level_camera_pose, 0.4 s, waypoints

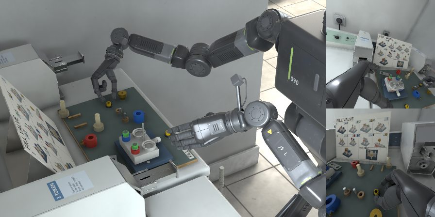R -231 1097 1585, 24 77 -59, -93 0 -37, 11, tips 15 28 124, 15 65 126, 6 43 74, -10 40 65, -21 39 59. L 43 926 1186, -43 57 69, 85 0 53, 96, tips 15 12 123, 21 -106 124, 4 -106 125, -13 -107 122, -28 -104 102. Base. Camera 1141, -2 59 81, 100 3 0
R442774646524577441407500463011t500500500i500500500m500500500r500500500l500500500 L511731546457557569585500553096t500500500i500500500m500500500r500500500l500500500 B500500500

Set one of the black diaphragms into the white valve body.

R442777643524577441407500463011t500500501 L511732546
